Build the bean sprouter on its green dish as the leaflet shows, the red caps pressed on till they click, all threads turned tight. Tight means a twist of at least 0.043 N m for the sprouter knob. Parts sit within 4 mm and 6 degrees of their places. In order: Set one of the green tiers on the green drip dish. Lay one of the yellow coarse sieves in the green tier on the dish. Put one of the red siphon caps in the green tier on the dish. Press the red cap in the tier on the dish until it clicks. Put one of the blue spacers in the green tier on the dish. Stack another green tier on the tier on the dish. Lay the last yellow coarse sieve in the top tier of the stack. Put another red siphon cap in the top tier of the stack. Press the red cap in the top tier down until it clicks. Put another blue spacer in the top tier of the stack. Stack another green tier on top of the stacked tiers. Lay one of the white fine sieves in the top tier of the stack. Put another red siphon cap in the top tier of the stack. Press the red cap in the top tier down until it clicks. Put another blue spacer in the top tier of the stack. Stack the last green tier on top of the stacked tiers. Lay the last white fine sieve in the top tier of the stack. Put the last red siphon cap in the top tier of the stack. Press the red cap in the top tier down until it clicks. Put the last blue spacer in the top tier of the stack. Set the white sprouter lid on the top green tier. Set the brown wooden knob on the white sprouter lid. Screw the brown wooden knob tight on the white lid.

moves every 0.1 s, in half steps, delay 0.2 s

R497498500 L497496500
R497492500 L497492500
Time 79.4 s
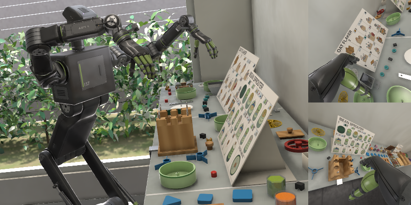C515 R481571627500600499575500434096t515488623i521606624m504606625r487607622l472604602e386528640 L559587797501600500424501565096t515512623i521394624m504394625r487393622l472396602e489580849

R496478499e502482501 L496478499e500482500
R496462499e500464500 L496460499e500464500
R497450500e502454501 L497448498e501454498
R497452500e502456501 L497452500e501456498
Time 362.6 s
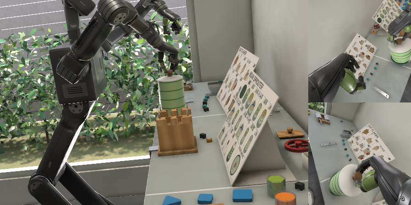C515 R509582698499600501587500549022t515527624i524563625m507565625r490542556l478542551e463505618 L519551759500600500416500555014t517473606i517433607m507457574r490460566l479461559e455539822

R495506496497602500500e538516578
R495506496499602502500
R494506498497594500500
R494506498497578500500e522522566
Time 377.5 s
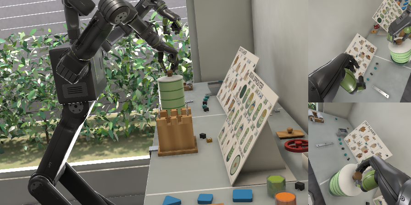C515 R509583699500600500591500542022t514528624i524564625m507566625r490543556l478542551e465506618 L519550760500600500416500555014t517473606i517433607m507457574r490460566l479461559e455539822

R496506495497574500500
R498506496497572500500
R498506496497572500500
R495506496497572500500e513504571
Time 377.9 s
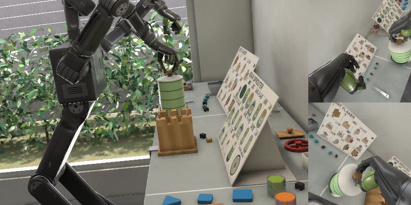C515 R509583699500600501599500488022t515528624i524564625m507565625r490543556l478542551e464501632 L519551759500600500416500555014t517473606i517433607m507457574r490460566l479461559e456539822

R495508496499572502500e526522558
R497508498499564502500e532532543
R497506498499550502500e538538527
R495506496499532502500e531532516
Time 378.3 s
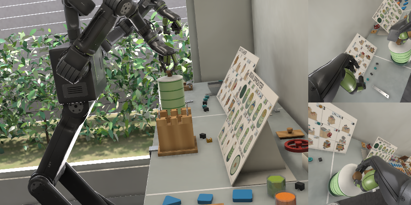C515 R509583699500600501580500440022t514528624i524564625m507565625r490543556l478542551e466501646 L519551760500600500416500555014t517473606i517433607m507457574r490460566l479461559e456539822

R495506496499514502500
hold
hold
Rt507530489m498485494
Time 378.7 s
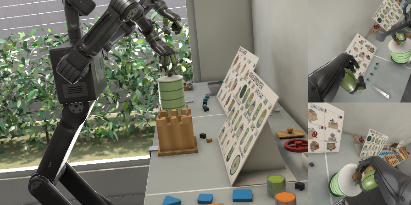C515 R509583699500600501567500425022t515528624i524564625m507565625r490543556l478542551e471506649 L519551759500600500416500555014t517473606i517433607m507457574r490460566l479461559e456538822

Rt503515496i498493498m499493497
Rt500499500i500501500m501500500
Rt500498500i500502500m501502500
Rt500496500i500504500m501504500
R496504499t500490500i500511500m500511500r500498502l500499502
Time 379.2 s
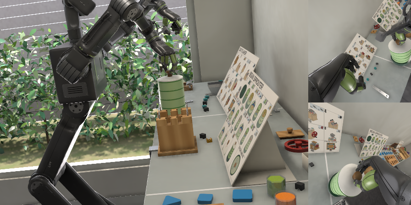C515 R509583699500600501566500425024t515527624i524565625m507566625r490543556l478542551e471506649 L519551759500600500416500555014t517473606i517433607m507457574r490460566l479461559e455539822

Rt500481500i500521500m499519500r500499504l500499503
Rt500486500i499515500m499514500r501497505l501498506
Rt500493500i499507500m499507500r500499506l501500504
Rr500500504l500500502
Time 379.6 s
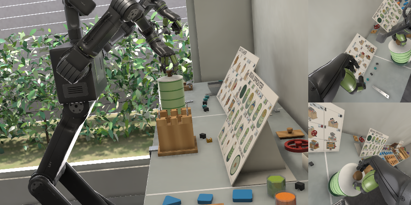C515 R509584699500600500566500425039t515519624i525573625m508574625r490542557l478541552e472507649 L519551759500600500416500555014t517473606i517433607m507457574r490460566l479461559e455539822

Rt500501500i500499500r500501503l500500502
R497482498r500500502
R497458498500498500500r500500502
R495442491500490500500l501500501
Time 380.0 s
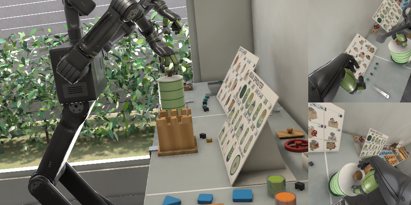C515 R509584699500600500567500425061t515509625i524585625m506585625r490541563l478540557e472507649 L519550759500600500416500555014t517473606i517433607m507457574r490460566l479461559e455539822

R489436481501478498500r500500501l501500501
R486448476501470498500
R485472473500466500500l500499501
R487488475500464500500
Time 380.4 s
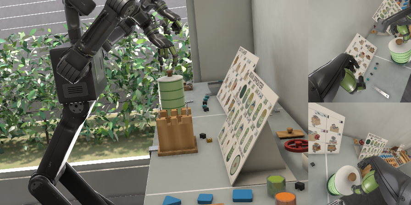C515 R508573697500600500573500431060t515509624i524584625m506585625r490541565l479540558e468503643 L519551760500600500416500555014t517473606i517433607m507457574r490460566l479461559e455539822

R487490475500462500500
R487490475500462500500e484502442
R485490473500464500500
R485490473500464500500
